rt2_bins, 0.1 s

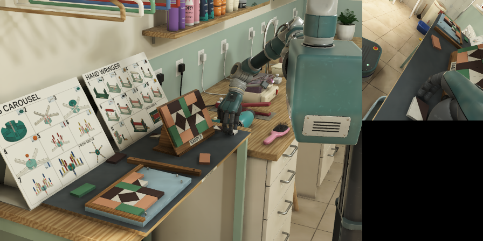R 246 -599 908, 1 2 -100, 37 93 2, 47, tips 15 16 124, 24 77 125, 7 78 125, -10 40 66, -21 39 59. Base. Camera 245 1249 1609, 10 -93 -34, -99 -11 1

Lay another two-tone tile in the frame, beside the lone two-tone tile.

0 128 129 127 128 128 128 129 128 128 128 128 128 128 128 128 128 128 128 128 128 128 128 128 128 128
